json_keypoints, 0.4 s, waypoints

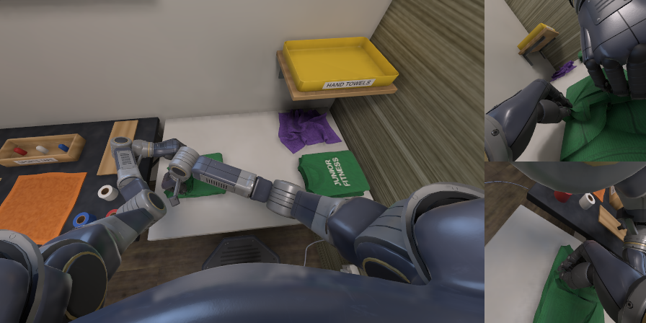R 364 201 845, 0 -19 -98, 18 97 -19, 0, tips 13 40 124, 22 50 126, 2 51 126, -12 47 121, -28 49 109. L 507 191 846, 0 -50 -87, -17 85 -49, 0, tips 13 -43 125, 22 -54 127, 1 -53 126, -13 -47 122, -28 -49 109. Base. Head -6 60. Camera 100 -5 1496, 49 -5 -87, -11 -99 0
{"right": {"points": [363.5, 224.1, 962.5, 362.1, 191.4, 846.6, 365.6, 210.8, 842.8], "thumb": [13.3, 40.0, 123.7], "index": [22.1, 49.9, 125.6], "middle": [2.0, 51.1, 126.2], "ring": [-12.5, 46.9, 121.4], "little": [-28.0, 49.1, 109.1]}, "left": {"points": [507.4, 251.0, 949.5, 505.5, 199.6, 840.6, 508.9, 182.5, 850.4], "thumb": [13.4, -43.2, 124.6], "index": [22.2, -53.6, 126.7], "middle": [0.7, -53.2, 125.9], "ring": [-12.8, -47.2, 121.8], "little": [-27.9, -49.2, 109.5]}, "base": [0.0, 0.0, 0.000], "head": [-0.106, 1.048]}

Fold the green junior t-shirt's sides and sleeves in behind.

{"right": {"points": [363.9, 229.1, 959.7, 362.3, 200.1, 842.8, 365.8, 219.5, 839.7], "thumb": [21.3, 81.8, 98.1], "index": [17.2, 22.8, 110.5], "middle": [5.3, 37.7, 118.0], "ring": [-12.4, 46.7, 121.3], "little": [-27.9, 49.8, 109.1]}, "left": {"points": [507.4, 252.2, 946.7, 505.6, 201.0, 837.7, 509.1, 183.9, 847.5], "thumb": [21.5, -87.3, 95.6], "index": [17.9, -23.9, 111.7], "middle": [5.4, -39.2, 117.7], "ring": [-12.7, -47.8, 121.7], "little": [-27.8, -49.2, 109.5]}, "base": [0.1, 0.0, 0.000]}
